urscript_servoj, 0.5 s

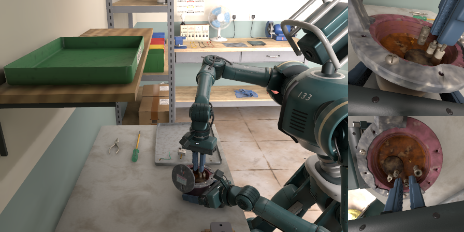R joints 102 12 -108 92 -79 74 17, 436 6 97, 0 0 -100, 87 -49 0, 12. L joints 1 26 -33 116 -151 28 -5, 450 35 24, 70 -65 -29, -68 -74 2, 99. Torso joints 352. Base. Camera 568 956 703, -4 -92 -39, -100 5 -1
servoj([1.7739, 0.2047, -1.8841, 1.6137, -1.3803, 1.2929, 0.2951]) # right
rq_move(226) # right
servoj([0.0119, 0.4548, -0.5688, 2.0310, -2.6418, 0.4960, -0.0904]) # left
rq_move(26) # left
set_torso([0.352])
set_base([0.000, 0.000, 0.0000])

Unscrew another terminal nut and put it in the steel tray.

servoj([1.7886, 0.2037, -1.9037, 1.6135, -1.3677, 1.2745, 0.7183]) # right
servoj([0.0107, 0.4547, -0.5685, 2.0327, -2.6430, 0.4956, -0.0906]) # left
rq_move(49) # left
set_base([0.000, 0.000, 0.0001])
